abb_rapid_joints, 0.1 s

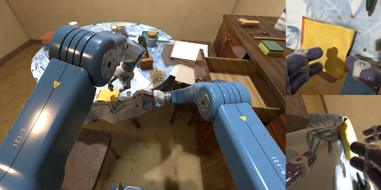R joints 102 -13 62 89 -78 -125, 600 113 769, -9 97 -21, 25 23 94, 45, tips 0 -32 145, 12 31 146, -12 31 146. L joints 126 -13 68 -19 -68 121, 625 223 818, -9 45 -89, 18 -87 -46, 30, tips 0 25 146, 12 -22 146, -12 -22 147. Torso joints 560. Head 9 47. Camera 154 12 1320, 66 10 -74, 15 -99 0
T_ROB_R: MoveAbsJ [101.7,-12.9,62.1,89.5,-77.9,-125.2], vmax, fine, tool0;
T_ROB_R: g_MoveTo 45.4;
T_ROB_R: Set_thumb [0.0,-31.8,145.4];
T_ROB_R: Set_index [11.5,30.6,146.5];
T_ROB_R: Set_middle [-11.5,30.6,146.5];
T_ROB_L: MoveAbsJ [125.9,-13.1,67.5,-19.3,-68.1,121.1], vmax, fine, tool0;
T_ROB_L: g_MoveTo 29.7;
T_ROB_L: Set_thumb [0.0,24.7,145.9];
T_ROB_L: Set_index [11.5,-22.2,146.4];
T_ROB_L: Set_middle [-11.5,-22.0,146.6];
Set_torso [559.8];
Set_head [8.6,47.0];

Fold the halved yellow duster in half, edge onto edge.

T_ROB_R: MoveAbsJ [101.7,-12.8,62.0,89.4,-77.9,-125.1], vmax, fine, tool0;
T_ROB_R: g_MoveTo 45.7;
T_ROB_R: Set_thumb [0.0,-32.3,145.4];
T_ROB_R: Set_index [11.5,30.8,146.4];
T_ROB_R: Set_middle [-11.5,30.8,146.4];
T_ROB_L: MoveAbsJ [129.7,-7.5,70.2,-15.3,-64.6,115.0], vmax, fine, tool0;
T_ROB_L: g_MoveTo 28.8;
T_ROB_L: Set_thumb [0.0,24.1,145.9];
T_ROB_L: Set_index [11.5,-22.3,146.4];
T_ROB_L: Set_middle [-11.5,-22.3,146.4];
Set_head [8.5,47.0];
